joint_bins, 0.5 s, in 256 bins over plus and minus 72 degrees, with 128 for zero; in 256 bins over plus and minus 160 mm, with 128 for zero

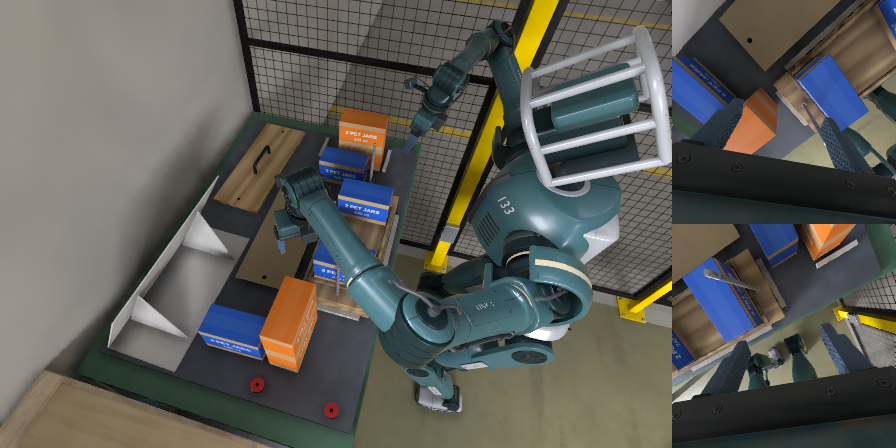R joints 131 59 -101 133 -72 93 -92, 336 -217 284, 23 -6 -97, -28 -96 0, 82. L joints 122 40 -110 86 -65 84 -11, 516 197 286, 9 -12 -99, -81 -59 0, 90. Torso joints 368. Base. Camera 322 648 985, 16 -59 -79, -96 -28 1

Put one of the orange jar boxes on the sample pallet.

128 128 128 128 128 128 128 190 124 135 129 121 123 140 80 208 128 128 128 128
